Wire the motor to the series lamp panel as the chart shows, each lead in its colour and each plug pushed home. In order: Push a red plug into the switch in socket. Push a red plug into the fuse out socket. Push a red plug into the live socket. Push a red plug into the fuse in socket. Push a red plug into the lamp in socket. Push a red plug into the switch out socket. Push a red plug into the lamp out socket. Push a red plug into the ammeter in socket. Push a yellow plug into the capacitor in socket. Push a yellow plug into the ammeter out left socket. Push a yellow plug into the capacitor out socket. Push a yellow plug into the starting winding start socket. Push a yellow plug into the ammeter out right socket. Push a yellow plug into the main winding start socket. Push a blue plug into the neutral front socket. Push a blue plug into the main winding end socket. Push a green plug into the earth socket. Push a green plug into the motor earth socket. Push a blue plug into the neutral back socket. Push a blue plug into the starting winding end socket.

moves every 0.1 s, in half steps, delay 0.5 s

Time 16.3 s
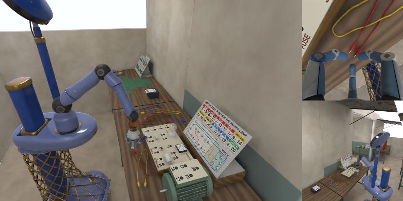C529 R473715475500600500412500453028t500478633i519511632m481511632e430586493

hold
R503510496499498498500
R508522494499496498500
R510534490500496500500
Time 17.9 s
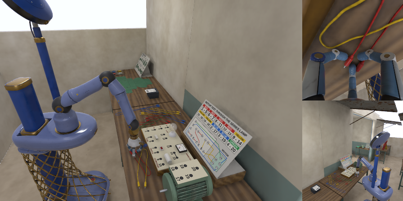C529 R474727472501600500413501451027t500478632i519510632m482510632e436594488

Rt500498502
hold
Ri502500503
Rt500497503m499500503
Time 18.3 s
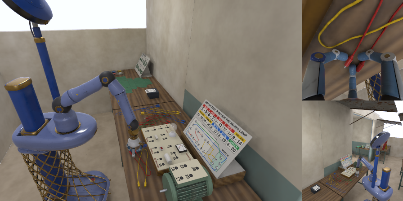C529 R474727472501600500413501451027t500479632i519511631m481511631e436595488

R501510502
Rt500501502i500499502m501499502
R501508502t500507501i494496501m506496501
R501506502t500505500i495496500m505497500
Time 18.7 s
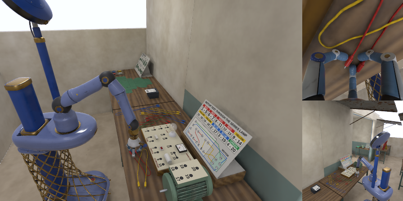C529 R474727472501600500413501451027t500479632i518511632m481511632e436595488

Rt500506496i491494494m509494494
Rt500512491i483490486m517490486
Rt500517488i479488481m521487481
Rt500516490i484489486m517488486
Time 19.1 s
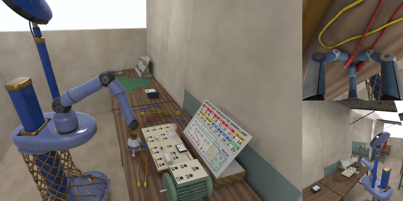C529 R474727472501600500413501451023t500481632i517511632m483510632e436595489

Rt500514492i486490489m513489489
Rt500512494i488492492m510490492
R499500498t500514492i486490489m513489489
R499498498t500516490i483489486m515488486
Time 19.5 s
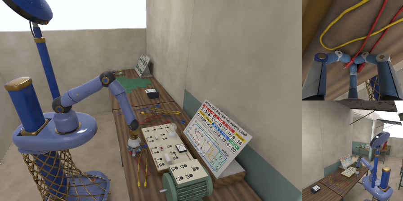C529 R474728472501600500413501451007t500486629i508506627m493507627e436595489

R499490498t500517489i483488484m516487484
R500480500t500516490i484489486m514488486
R500456500t500512493i488491491m510490491
R501438502t500511494i490492492m508491492
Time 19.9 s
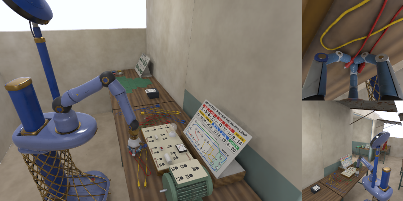C529 R474728472501600500413501451007t500486630i508506629m493508629e436595489

R500440500
R500456500t500512493i489492491m510490491
R500476500t500513492i488491490
Rt500510495i493494495m506492495
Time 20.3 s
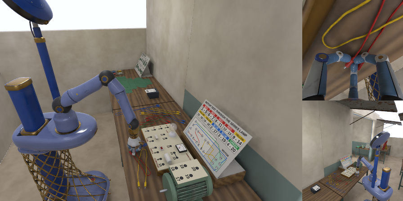C529 R474723472501600500413501451007t500487631i508507630m494508630e434591489

Rt500509495
Rm505493495
R502498499500498500500t500509495i494494495m505493495
R504490500502492499500i494494496m504493496
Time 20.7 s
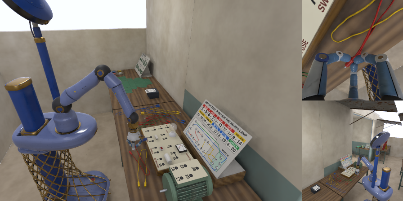C529 R474713472501600500413501451007t500486632i508507630m494508630e430585491

R508478502504482495500t500508495i495495496m504494496
R515462503509466491500
R522452504514452488500e476466442
R531452506516440483500t500509495i494494495m505493495e476470429
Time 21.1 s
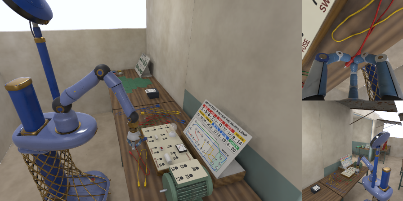C529 R474713472500600500413501450007t500486633i508507631m494508631e430585491

R533458507516434478500i493494494
R534474509515430474500t500510494m506493494
R535490506516430471500
R535498506514430467500m505493495
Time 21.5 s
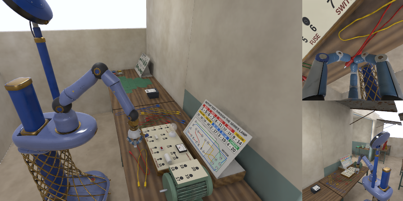C529 R477706473505600507428509432007t500486633i508507631m493508631e426580484

R536500508511430465500t500509495
R536500508509432461500
R534502509508434460500i494494495
R535502506508436455500
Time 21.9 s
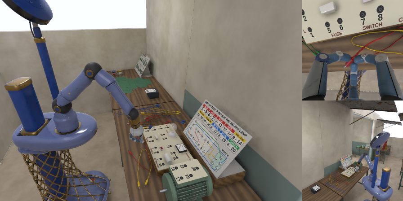C529 R484700475514597520466524409007t500486633i508507631m493508631e423577473

R536502508504438452500
R534502509503440451500
R534502509501442447500
R536504508500444445500
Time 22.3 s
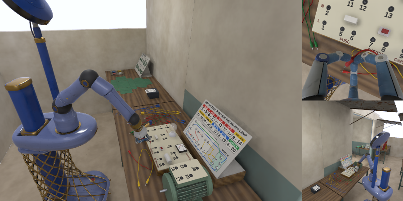C529 R493699477525589538529531409007t500486633i508507631m493508631e423583451

R536506508498446442500
R534512509497450443500
R531516506495456444500
R526520506497466452500
